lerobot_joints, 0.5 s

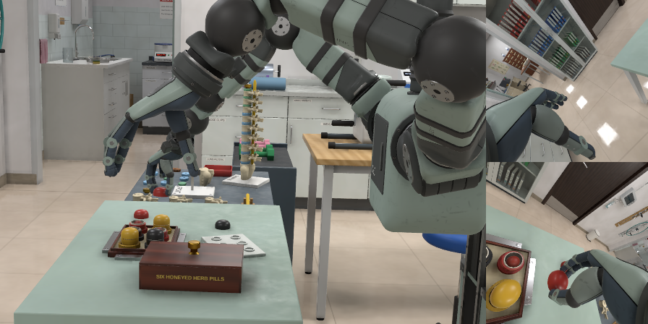R joints 134 13 -6 94 18 -5 16, 578 -383 99, -2 0 -100, 79 -61 -2, 31, tips 13 14 105, 20 59 105, 5 57 105, -9 34 51. L joints 167 61 41 102 74 -15 -54, 468 377 309, 0 0 -100, -100 0 0, 81, tips 13 10 103, 18 -89 104, 3 -89 105, -11 -90 102. Torso joints 675. Base. Camera 329 1215 482, 3 -98 -19, -100 -4 3
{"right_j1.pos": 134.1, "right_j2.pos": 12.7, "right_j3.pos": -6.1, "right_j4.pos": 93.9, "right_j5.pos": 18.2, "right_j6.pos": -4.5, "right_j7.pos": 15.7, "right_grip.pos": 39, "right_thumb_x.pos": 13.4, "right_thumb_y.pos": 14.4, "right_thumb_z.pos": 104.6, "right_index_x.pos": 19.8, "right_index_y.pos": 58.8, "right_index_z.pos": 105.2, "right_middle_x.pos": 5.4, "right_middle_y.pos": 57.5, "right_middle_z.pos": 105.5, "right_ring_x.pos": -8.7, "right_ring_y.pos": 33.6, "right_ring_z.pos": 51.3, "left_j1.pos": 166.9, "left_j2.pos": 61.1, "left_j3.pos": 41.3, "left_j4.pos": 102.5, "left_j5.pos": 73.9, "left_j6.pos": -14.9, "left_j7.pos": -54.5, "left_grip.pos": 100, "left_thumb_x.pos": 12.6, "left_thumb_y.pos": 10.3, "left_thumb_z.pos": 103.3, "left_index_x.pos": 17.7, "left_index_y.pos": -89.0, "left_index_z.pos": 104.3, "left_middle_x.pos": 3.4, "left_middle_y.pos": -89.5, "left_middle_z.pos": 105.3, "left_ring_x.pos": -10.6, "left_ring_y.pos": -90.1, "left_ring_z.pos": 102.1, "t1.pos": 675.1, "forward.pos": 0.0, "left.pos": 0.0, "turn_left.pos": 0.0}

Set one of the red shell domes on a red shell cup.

{"right_j1.pos": 126.3, "right_j2.pos": 4.9, "right_j3.pos": 0.1, "right_j4.pos": 84.4, "right_j5.pos": 22.8, "right_j6.pos": -8.9, "right_j7.pos": 22.3, "right_grip.pos": 20, "right_thumb_x.pos": 13.4, "right_thumb_y.pos": 26.1, "right_thumb_z.pos": 102.5, "right_index_x.pos": 19.8, "right_index_y.pos": 53.9, "right_index_z.pos": 104.2, "right_middle_x.pos": 5.4, "right_middle_y.pos": 51.0, "right_middle_z.pos": 103.5, "right_ring_x.pos": -8.7, "right_ring_y.pos": 35.1, "right_ring_z.pos": 47.6, "left_j1.pos": 167.0, "left_j2.pos": 61.2, "left_j3.pos": 41.3, "left_j4.pos": 102.7, "left_j5.pos": 74.0, "left_j6.pos": -14.9, "left_j7.pos": -54.4, "left_grip.pos": 100, "left_thumb_x.pos": 12.6, "left_thumb_y.pos": 10.3, "left_thumb_z.pos": 103.3, "left_index_x.pos": 17.7, "left_index_y.pos": -89.0, "left_index_z.pos": 104.3, "left_middle_x.pos": 3.4, "left_middle_y.pos": -89.5, "left_middle_z.pos": 105.3, "left_ring_x.pos": -10.6, "left_ring_y.pos": -90.1, "left_ring_z.pos": 102.1, "t1.pos": 675.2, "forward.pos": -0.1, "left.pos": 0.0, "turn_left.pos": 0.0}
